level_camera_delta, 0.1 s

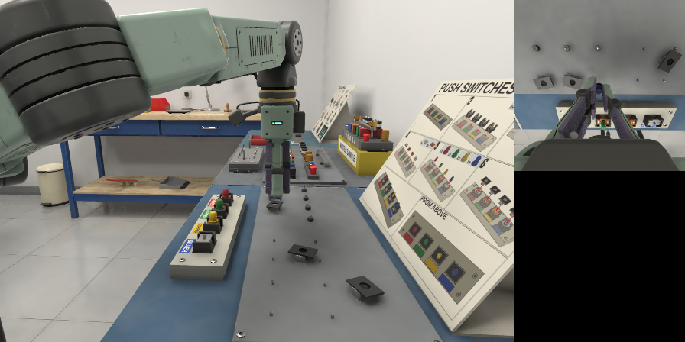R 37 177 579, 1 100 1, -7 1 -100, 9. Base. Camera 246, 0 25 97, 100 0 0

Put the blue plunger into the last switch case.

R459502453500500502498 B500500500
